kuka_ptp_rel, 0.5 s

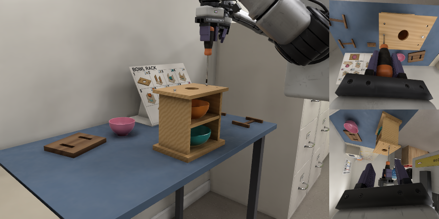R joints 96 57 -74 107 -50 79 117, 461 -195 406, -11 67 -74, -90 -38 -21, 50. L joints 134 20 -109 113 128 -75 66, 384 25 395, 0 0 -100, 25 97 0, 29. Torso joints 331. Base. Camera -71 915 368, 57 -79 -24, -81 -59 1

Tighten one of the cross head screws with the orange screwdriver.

L: PTP_REL {A1 9.21, A2 -3.84, A3 -10.66, A4 0.21, A5 8.40, A6 8.23, A7 51.46}
L: GRIP(0.0)
